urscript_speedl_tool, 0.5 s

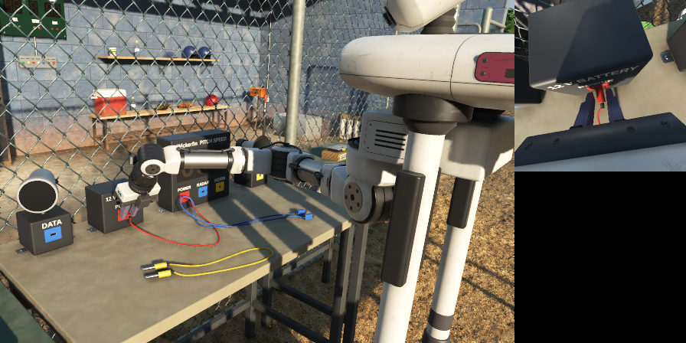R -352 444 1063, -42 82 38, 67 0 74, 21. Base. Camera 500, 1 28 96, 100 -4 0

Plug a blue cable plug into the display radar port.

speedl(in_tool([-0.033, 0.000, -0.123, 0.00, 0.00, 0.00]), a=5)
rq_move(206)
set_base([0.000, 0.000, 0.000])
